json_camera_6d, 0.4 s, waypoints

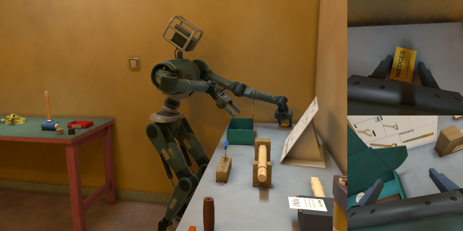R 345 -13 1759, 68 71 -19, -43 18 -89, 110. L 775 63 2215, 32 74 59, 83 8 -55, 62. Base. Camera 533, -3 -98 -19
{"right": {"position": [0.345, -0.013, 1.759], "rotation": [0.592, -0.686, -0.422, -0.429, 0.176, -0.886], "gripper": 0.110}, "left": {"position": [0.775, 0.063, 2.215], "rotation": [0.458, -0.669, 0.586, 0.829, 0.082, -0.554], "gripper": 0.062}, "base": [0.000, 0.000, 0.000]}

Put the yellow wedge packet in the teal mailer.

{"right": {"position": [0.345, -0.013, 1.759], "rotation": [0.592, -0.686, -0.422, -0.429, 0.175, -0.886], "gripper": 0.110}, "left": {"position": [0.776, 0.067, 2.218], "rotation": [0.458, -0.667, 0.587, 0.829, 0.082, -0.553], "gripper": 0.056}, "base": [0.000, 0.000, 0.000]}
